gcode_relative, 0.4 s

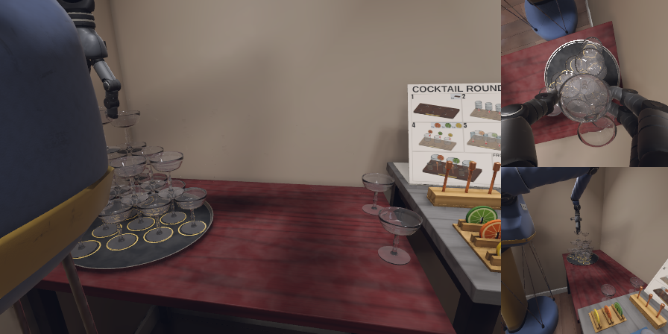R 617 199 351, 0 0 -100, 33 95 0, 80, tips 0 -53 176, 15 50 178, -15 49 178. Camera -13 -315 446, 92 20 -34, 21 -98 -3

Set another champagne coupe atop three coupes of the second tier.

G91 G1 X1.1 Y0.4 Z-22.2 A0.0 B0.0 C0.0 S65.2
